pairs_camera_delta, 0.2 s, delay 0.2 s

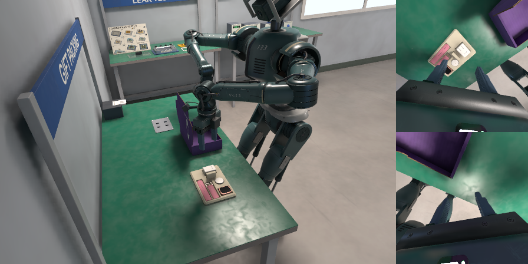R 52 -131 1391, 6 85 53, -85 -24 48, 60. L 39 38 978, 5 84 53, 62 -45 64, 66. Base. Camera 718, -6 -85 -53

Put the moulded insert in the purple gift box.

R: position x=+0 y=+0 z=+0 | L: position x=+10 y=+76 z=+17 rotation rx=+1.0 ry=+24.1 rz=+15.4 | base forward=+0 left=+0 turn_left=+0.0
